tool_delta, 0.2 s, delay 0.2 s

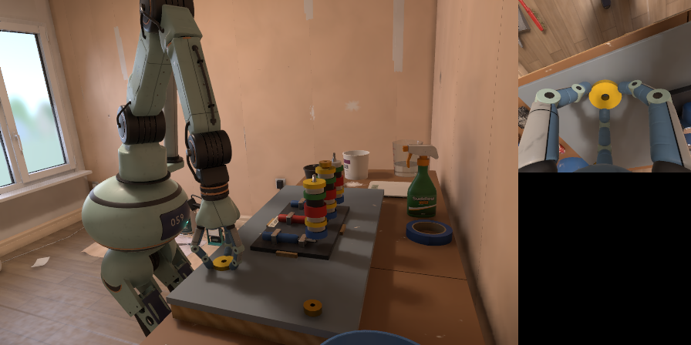R -111 372 684, 0 100 0, 95 0 30, 45, tips 0 -31 146, 27 15 146, -27 15 147. Base. Camera 1196, -2 25 97, 100 8 0

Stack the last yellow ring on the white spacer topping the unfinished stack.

R500500495500500500484t500506499i492496497m507496497 B500500500
